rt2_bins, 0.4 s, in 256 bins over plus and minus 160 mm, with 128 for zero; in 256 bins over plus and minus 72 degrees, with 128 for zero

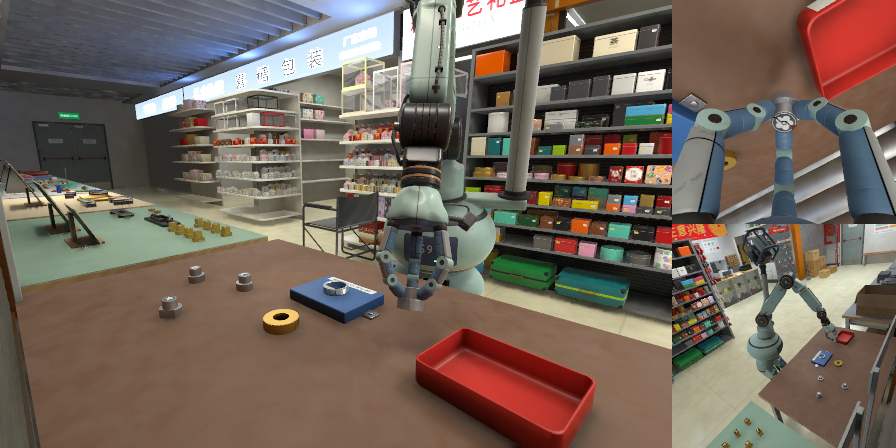R 534 43 87, 37 2 -93, 92 15 37, 20, tips 0 -18 146, 15 9 146, -16 9 146. Base. Camera 1007 132 280, -90 -39 -20, -40 92 -1

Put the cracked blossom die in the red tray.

0 161 188 127 128 157 116 245 128 128 128 128 128 128 128 127 127 128 128 128
